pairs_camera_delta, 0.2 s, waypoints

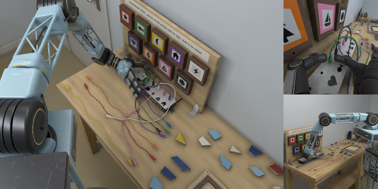R 35 -93 1427, 91 41 6, -31 77 -56, 18, tips 0 -22 157, 30 125 156, 0 19 160, -30 124 157. Base. Camera 1156, 0 -60 -80

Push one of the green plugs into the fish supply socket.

position x=+0 y=+0 z=-1 rotation rx=+0.1 ry=-0.2 rz=+0.2 grip=-1 thumb thumb_x=+0 thumb_y=+0 thumb_z=+0 index index_x=+0 index_y=+0 index_z=+1 middle middle_x=+0 middle_y=+0 middle_z=+0 ring ring_x=+0 ring_y=+0 ring_z=+1 | base forward=+0 left=+0 turn_left=+0.0
